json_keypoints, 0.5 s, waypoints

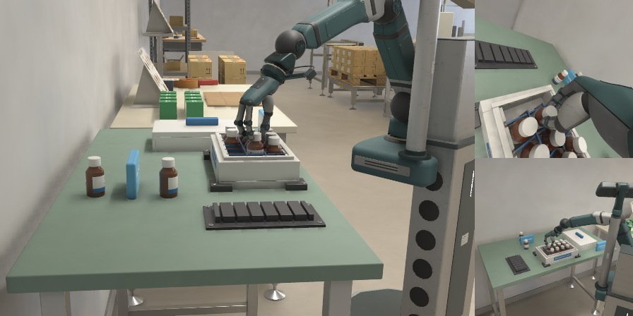R 124 625 115, -1 1 -100, 15 99 1, 21, tips 15 27 125, 21 63 126, 4 63 126. Base. Camera -754 1558 393, 69 -68 -26, -70 -71 2
{"arm": {"points": [125.5, 623.1, 235.1, 121.0, 604.6, 114.8, 126.9, 644.9, 115.3], "thumb": [14.8, 27.2, 124.6], "index": [20.8, 62.6, 126.1], "middle": [4.0, 63.1, 125.5]}, "base": [0.0, 0.0, 0.000]}

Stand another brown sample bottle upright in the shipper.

{"arm": {"points": [125.7, 622.6, 223.9, 120.9, 602.8, 103.7, 127.3, 646.0, 104.2], "thumb": [14.4, 24.7, 124.5], "index": [21.0, 65.0, 126.0], "middle": [4.3, 65.3, 125.5]}, "base": [-0.7, 0.0, 0.000]}
